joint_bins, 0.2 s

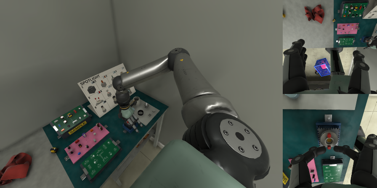R joints 102 49 -120 109 -70 3 -42, 470 -279 76, -6 0 -100, -98 -19 6, 18, tips 0 -19 129, 23 97 134, 0 17 130, -23 97 134. L joints 150 5 -146 69 -83 70 -144, 564 176 503, 0 0 -100, 0 -100 0, 126, tips 0 76 145, 23 -74 147, 0 -74 147, -23 -74 147. Torso joints 743. Base. Head -44 41. Camera 116 -60 678, 54 -53 -65, -69 -72 0

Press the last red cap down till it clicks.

130 129 129 129 126 129 129 36 128 128 128 128 129 127 128 128 128 128 129 127 128 128 128 128 128 128 128 255 128 128 128 128 128 128 128 128 128 128 128 128 128 128 128 128 128 128
